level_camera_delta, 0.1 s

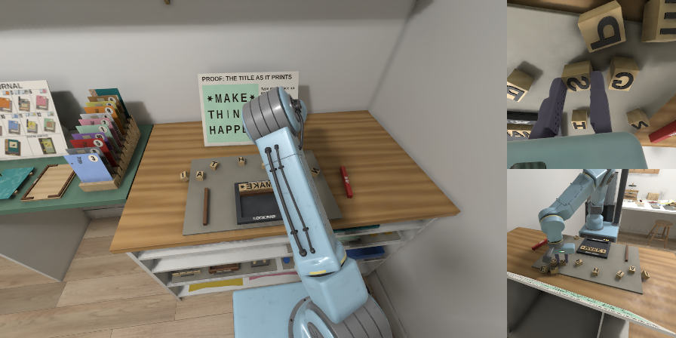R 133 582 632, 0 100 0, 89 0 45, 29. Camera 620, 0 72 69, 100 0 0

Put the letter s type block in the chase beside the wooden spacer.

R500490499500500500471
